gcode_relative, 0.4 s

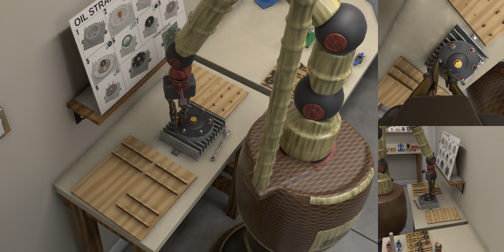R 339 252 91, 1 0 -100, -31 -95 0, 14. Camera -601 755 1329, 56 -32 -77, -47 -88 3

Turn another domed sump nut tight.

G91 G1 X28.0 Y1.1 Z-0.5 A0.1 B0.2 C0.0 S12.5
